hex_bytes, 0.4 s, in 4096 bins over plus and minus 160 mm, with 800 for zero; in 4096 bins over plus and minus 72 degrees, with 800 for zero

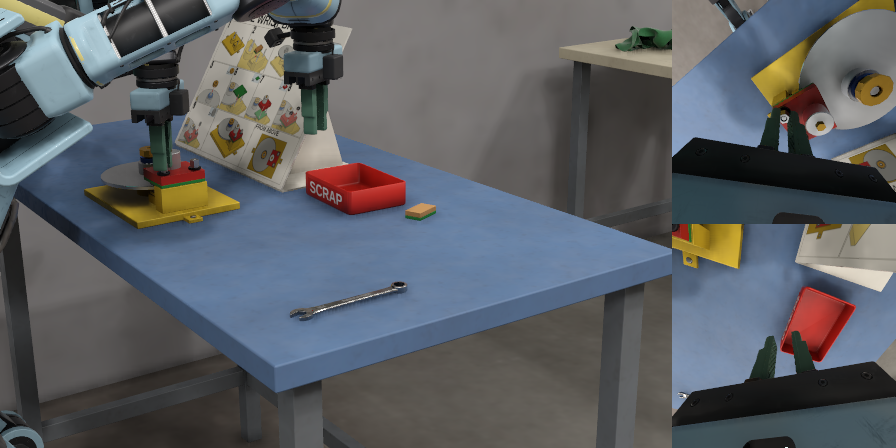R -41 397 1735, 0 100 0, 46 0 89, 22. L -282 440 1689, 0 100 0, 22 0 97, 12. Base. Camera 533, -1 31 95, 100 2 0

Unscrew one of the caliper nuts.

800800800800800800CBA8037FA7FC7FA7F026EFFF800800800
